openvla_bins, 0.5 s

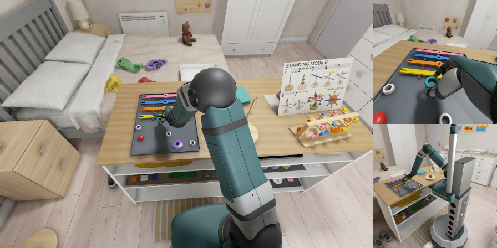R -139 -24 907, -56 43 71, 19 -76 62, 20, tips 15 22 125, 15 71 125, 6 44 65. Base. Head -5 50. Camera 1520, 0 -64 -77

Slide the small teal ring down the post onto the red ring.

203 98 80 129 146 151 14 128 128 128 128 128 128 128 129 128 128 128 128 128 128
